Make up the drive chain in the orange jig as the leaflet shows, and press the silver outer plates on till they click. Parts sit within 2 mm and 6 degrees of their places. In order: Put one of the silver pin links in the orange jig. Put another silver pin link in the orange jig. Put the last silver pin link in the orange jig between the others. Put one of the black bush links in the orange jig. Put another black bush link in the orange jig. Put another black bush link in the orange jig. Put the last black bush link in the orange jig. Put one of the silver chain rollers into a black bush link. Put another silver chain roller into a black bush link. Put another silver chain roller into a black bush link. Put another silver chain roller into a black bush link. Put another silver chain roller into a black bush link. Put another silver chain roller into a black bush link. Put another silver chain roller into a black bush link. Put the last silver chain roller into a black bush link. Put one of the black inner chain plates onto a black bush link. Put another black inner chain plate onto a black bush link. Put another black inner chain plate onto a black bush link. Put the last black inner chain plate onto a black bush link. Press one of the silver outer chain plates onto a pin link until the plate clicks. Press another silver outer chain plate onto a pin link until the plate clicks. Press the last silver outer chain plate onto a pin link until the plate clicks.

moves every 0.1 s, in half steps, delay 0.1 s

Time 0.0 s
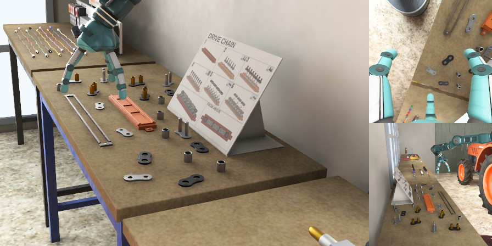C521 R451587538500600500595500530148t500416653i573542653m427542653e408509561

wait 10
Rt500506500i495497500m505497500
R500502500t500512500i490494500m510494500
Rt500511500i490494500m510494500
Rt500509500i491495500m509495500
Rt500506500i491495500m509495500
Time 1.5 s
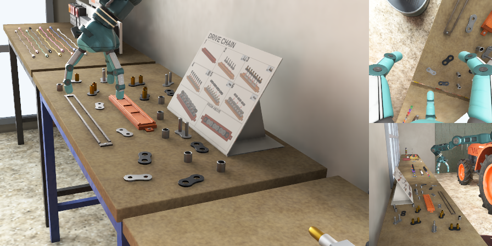C521 R451587537500600500595500530128t500428653i562536653m438536653e408509561

Rt500505500i491495500m509495500
Rt500505500i491495500m509495500
Rt500507500i491495500m509495500
Rt500508500i490494500m510494500
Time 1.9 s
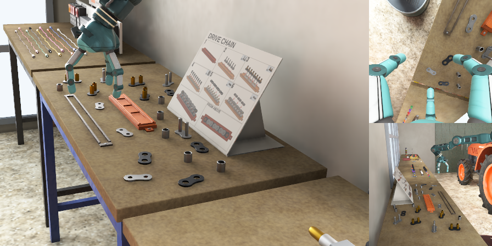C521 R451587537500600500595500530107t500435653i552530653m448530653e408509561

Rt500508500i490494500m510494500
Rt500508500i490494500m510494500
R504502506500496500500t500508500i490494500m510494500
R511508515501490498500t500508500i489494500m511494500
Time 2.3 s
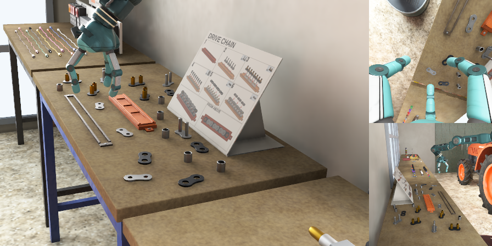C521 R451587538500600500595500530082t500445653i540523653m460523653e408509561

R518514526501484496500t500509500i489494500m511494500
R522516536503478497500t500512500i489493500m511493500
R527520547504472495500t500512500i489493500m511493500e501546530
R530526556504468495500t500513499i495497499m505497499e495552541
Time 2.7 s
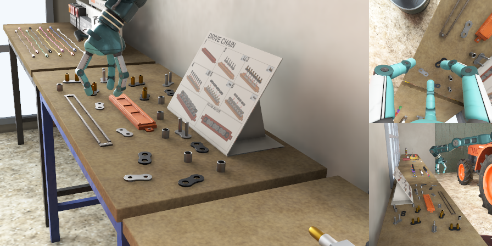C521 R455590544502600502590497543053t500458653i527516653m473516653e408514565

R528528567504462495500t500513499i495497499m505497499e493558547
R525530574502456494500t500513500
R522528581502452494500t500507498i488493496m512493496
R511530588504450495500t500501500i499499500m501499500
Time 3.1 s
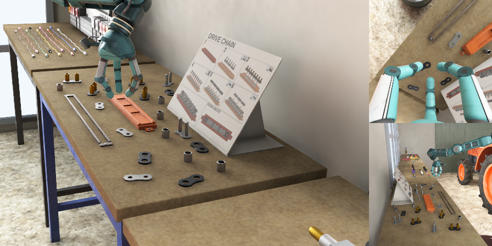C521 R461596559504600506573493568033t500474652i521512652m479512652e407526575

R503528591501448496500t500502500i499499500m501499500
R493528591499448497500t500514496i488493494m512493494
R483524590499448497500t500500501i503502501m497501501
R471522585499448497500t500498501i505503502
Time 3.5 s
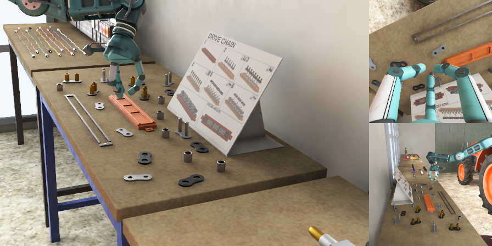C521 R461602579504600508541491591014t500482650i512507649m488507649e401541587

R465518579498448499500
R460514570496452500500
R455510562496456500500
R454508553496458500500
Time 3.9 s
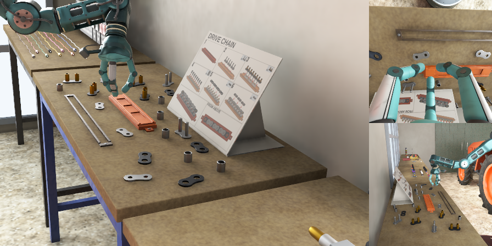C521 R452606596501600506504494600029t500477652i520511652m480511652e390555597

R456504543494462500500
R458502535494468500500
R462502526496474500500
R469500520497478501500
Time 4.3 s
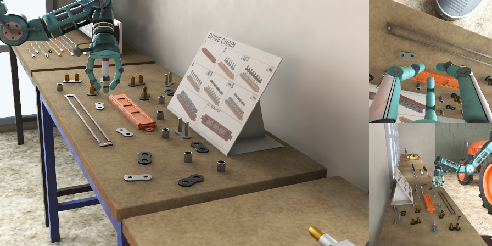C521 R443607605500600502477498597030t500477652i520511652m480512652e379565602

R478500513497484501500
R486500508498492499500
R492500503500496500500
hold
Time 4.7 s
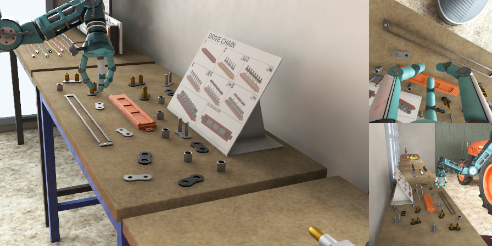C521 R438607607500600500467500594030t500477652i520511652m480512652e373569603

hold
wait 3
R502500501
hold
hold
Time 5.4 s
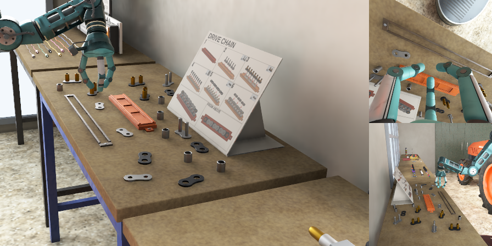C521 R438607607500600500467500594030t500477652i520511652m480512652e373569603

R500500500497500501500
hold
R500500500500500500500
hold
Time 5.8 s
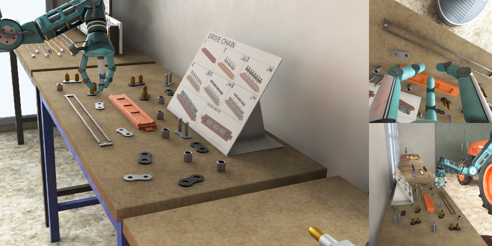C521 R438607607500600499467501594030t500477652i520511652m480512652e373568603

B505500507
B515500518
B526501532
R507504505 B536501544
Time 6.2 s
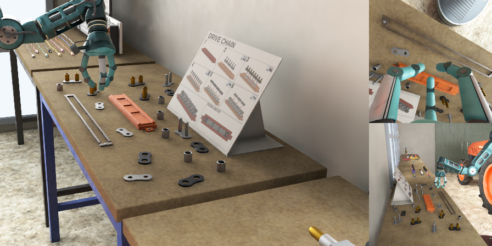C521 R440606611500600500465500594030t500477652i520511652m480512652e375569606

B545502554
B552503563
R500502504 B557504570
B559504572
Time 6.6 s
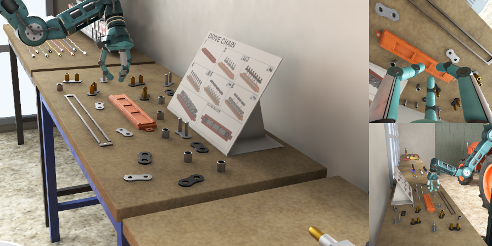C521 R451606639500600500450500587030t500477652i520511652m480512652e388569623

B561504573
B561504573
B559504571
B555504566
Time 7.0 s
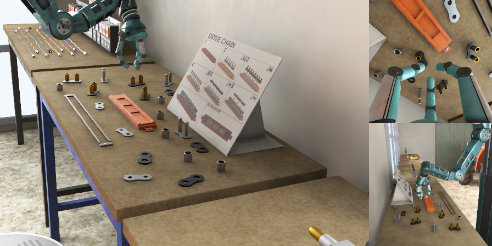C521 R459607680500600500432500573030t500477652i520511652m480512652e401569651

B549503559
B541502549
R498496497 B532502538
B523501527
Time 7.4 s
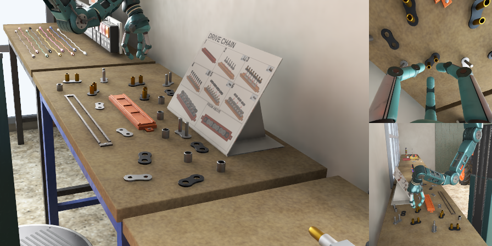C521 R458607716500600499420500560030t500477652i520511652m480512652e406569675

R498496494 B512501513
R500498493
hold
hold
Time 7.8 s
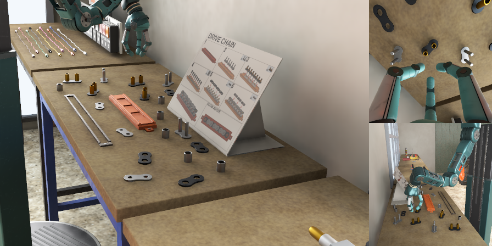C521 R457607725500600499417500555030t500477652i520511652m480512652e407569682

hold
hold
hold
hold
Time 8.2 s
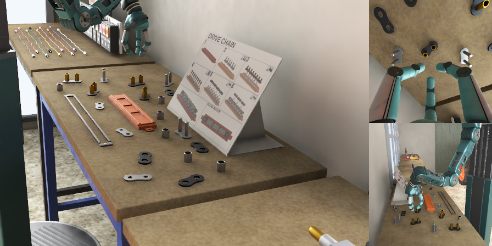C521 R457607724500600500417500555030t500477652i520511652m480512652e407569682

hold
R485496502500498500500 B500500500
R468498508500494500500
R452506514500490500500
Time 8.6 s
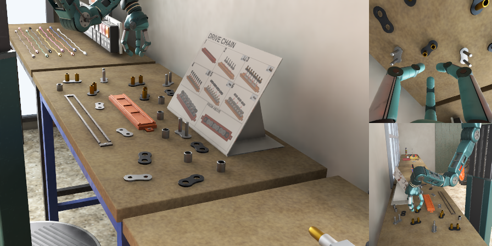C521 R456606725500600500416500555030t500477652i520511652m480512652e407569682

R439514515500488500500
R426520518500486500500
R418526520500484500500
R418530520501484502500
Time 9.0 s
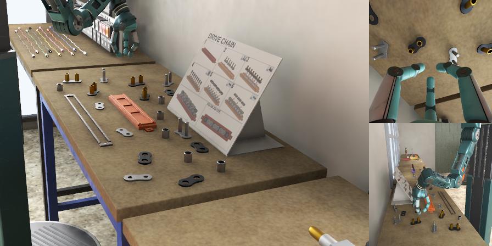C521 R443609728500600500412500547030t500477652i520511652m480512652e399572680

R422532518501484502500
R434532515501488502500
R449530513500490500500
R472528508500494500500
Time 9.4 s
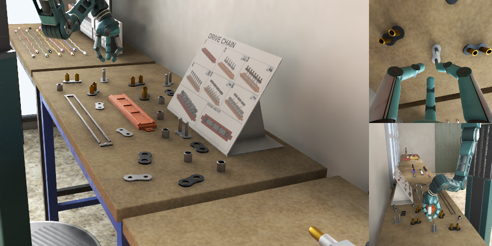C521 R426616732500600500407500537030t500477652i520511652m480512652e391575678

R488526503
R497516499501500502500
hold
hold
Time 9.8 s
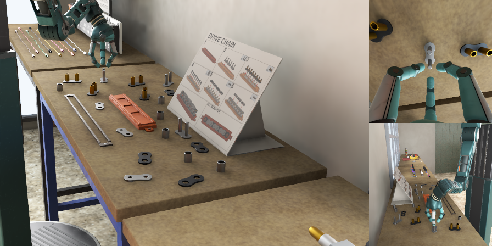C521 R422621733500600500406500535030t500477652i520511652m480512652e389576676

hold
R502516499t500504500i496498500m504498500
R503530498
R502530499t500504500i496498500m504498500
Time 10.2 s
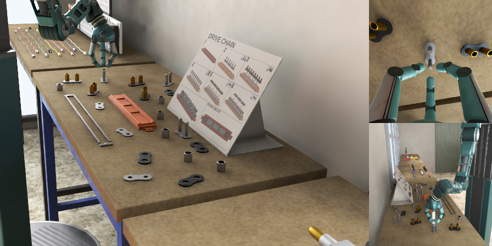C521 R422622733500600500406500534028t500478652i519511652m480511652e389576676

R500522500t500504500i496498500m504498500
R500512500t500504500i496498500m504498500
Rt500504500i496498500m504498500
Rt500504500i496498500m504498500
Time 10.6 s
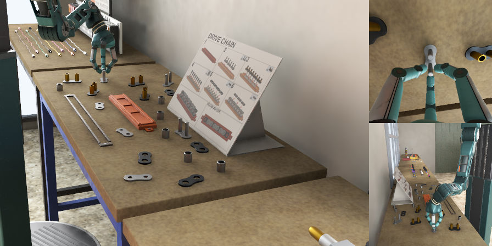C521 R422627733500600500406500535017t500483652i514508652m485508652e389577675

Rt500504500i496498500m504498500
Rt500504500i496497500m504498500
Ri495497500m501500500
Rt500504498i494497497m506497497
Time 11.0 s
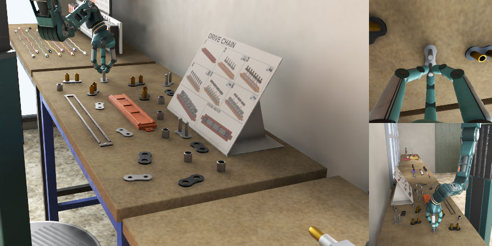C521 R422627733500600500406500535009t500487653i511506653m489506653e389577675

Rt500511494i486492490m515491490
Rt500513492i483490487m518489488
R500498500i484491489m517490489
R500490500
R500478500m517490489
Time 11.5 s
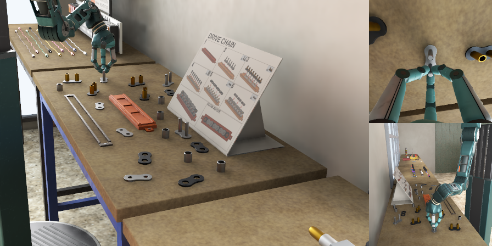C521 R422627733500600500406500535006t500489652i509505652m490506652e389577675

R500466500t500513493i484491489
R500460500
R500472500t500514492i482490487m519489487
Rt500516491i480488485m521487485
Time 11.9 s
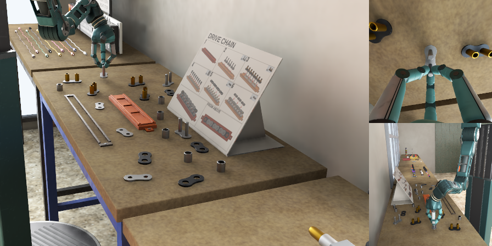C521 R422621733500600501406500535006t500489652i509505652m490506652e389576676

Rt500517490i478488484m523487484
hold
R501498497
R507492484498498501500
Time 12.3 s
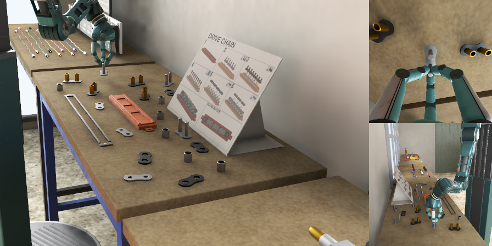C521 R422620733500600500406500535005t500489651i509505652m490506652e389576676

R513486468498496501500
R519484448498494501500
R526484432497492502500
R531484417497492502500
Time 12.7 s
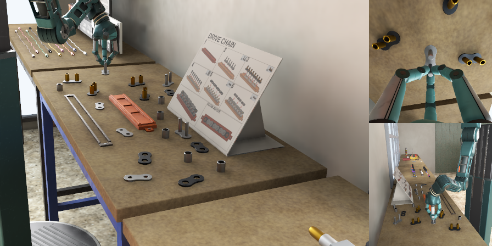C521 R426617724499600499405499531005t500489651i509505652m490506652e390578672

R534484408495490503500
R537486404494490501500
R537486404494490501500
R536488402495490503500
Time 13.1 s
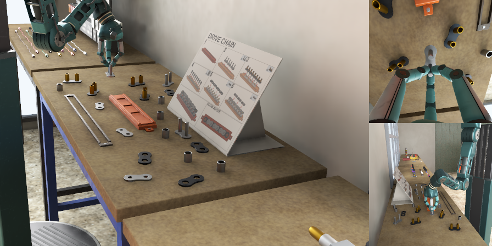C521 R433614704497600496403498524005t500489651i509505652m490506652e389582659

R534488403495490503500
R537490404495490503500
R537490404495490503500
R537492404495490503500
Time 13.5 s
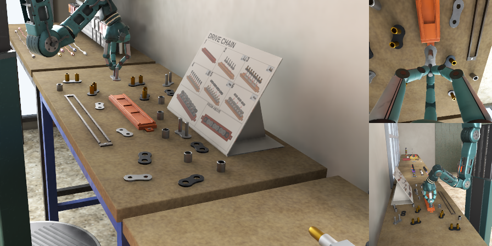C521 R441611683494600493402496517005t500489651i509505652m490506652e387584649

R537494404497490502500
R535498405497490502500
R533506413494490501500
R521530447
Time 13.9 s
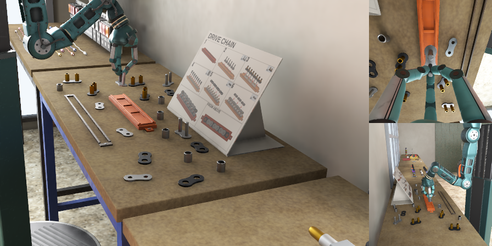C521 R449611662492599490401493510005t500489651i509505652m490506652e385584644

R507550481
R499548498
R498536501
R501518502m522486484
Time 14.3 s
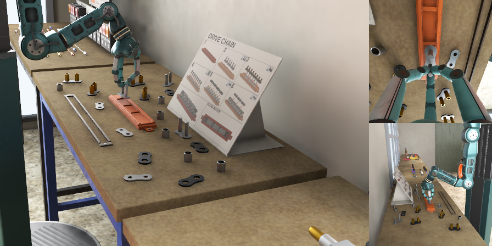C521 R451620657492599488401493508005t500489651i509505652m490506652e381585641

R500504500m522486484
Rm522486484
Rm522486484
R498500501m522486484
R497506499m522486484
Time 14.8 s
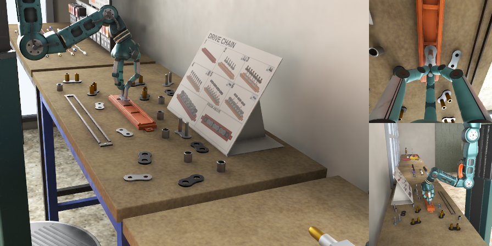C521 R451621657493599488401494508005t500489651i509505652m490506652e380585641

R498512497m522486484
R499512498m522486484
R500508500m521486484
R502504503m521486484
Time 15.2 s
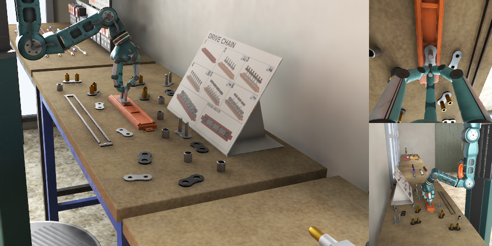C521 R451623657493599488401494508005t500489651i509505652m490506652e379585641

R501502506m521486484
R501500506m521486485
R501500506m521486485
R499502503504496495500m521486485
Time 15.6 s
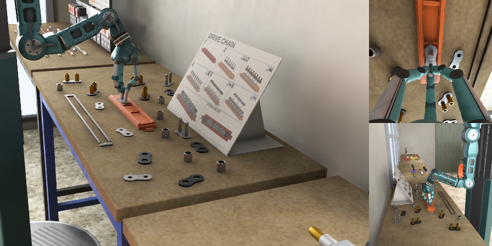C521 R451624657493599488401494508005t500489651i509505652m490506652e380585641

R496502498511496491500m521486485
R494502494511502488500m521486485
R495502496510506489500i479488485m521486485
R498502497507502493500m521485485
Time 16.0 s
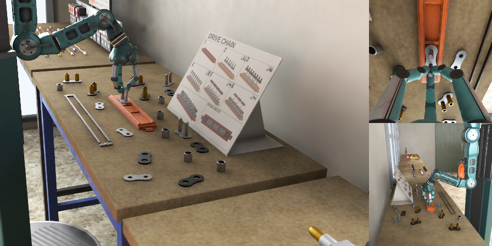C521 R450624657498600494400499507005t500489651i509505651m490506652e375584639

R498502497504496495500m521485485
R498502497m521485485
R499502498500500500500m521485485
R499502498m521485485
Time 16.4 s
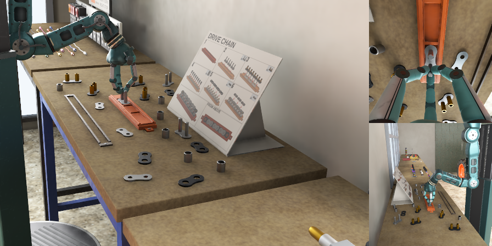C521 R450625657502600497400502507005t500489651i509505652m490506652e371584638

Rm521485485
Rm521485484
Rm521485484
Rt500513493i484490489m516489489
Rt500505498i494497497m506496497
R500500500t500499500i501500500m499500500
Rt500499500
R500496500t500498500i501501500m499501500
R500482500t500498500i502501500m498501500
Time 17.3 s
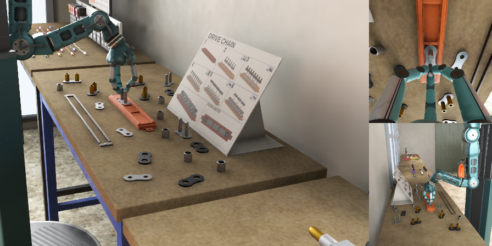C521 R450625656502600497400502507009t500487652i510506652m489507652e371584638

R502468496500502500500t500494500i506503500m495503500
R513464480500506500500t500491500i509505500m492504500
R529466460503512501500
R548478442503516501500
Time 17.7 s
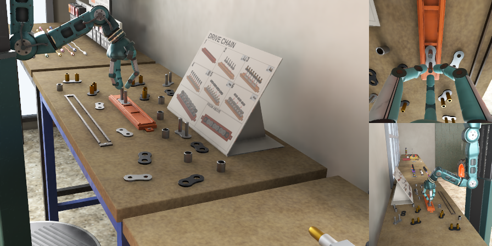C521 R451619655502600497400502509020t500481652i515509652m484509652e373584639

R563490428502520499500
R568496424502522499500
R572498427500520500500
R573500428499518498500
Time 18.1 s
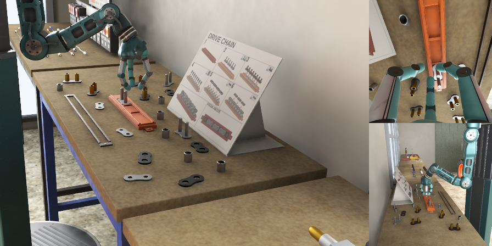C521 R463616640502600500403502524029t500477652i520511652m480511652e385584641

R573502428498518497500
R569504426499516498500
R568504424499514498500
R564504422499512498500
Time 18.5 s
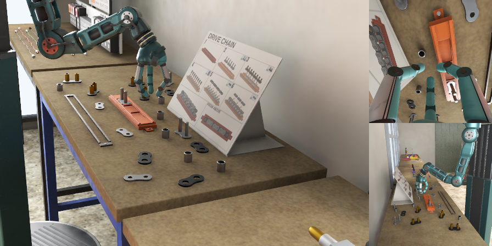C521 R479616624502600499407502536029t500477652i520511652m480511652e400582638

R562504421500512500500
R559506421500512500500
R555506421500510500500
R545504429501508502500
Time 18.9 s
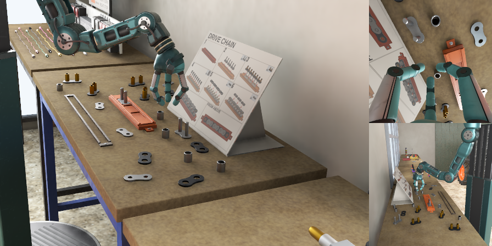C521 R493618607501600500411501545030t500477652i520511652m480511652e415576631

R536504444501506502500
R521512466500504500500
R508516483
R502512496
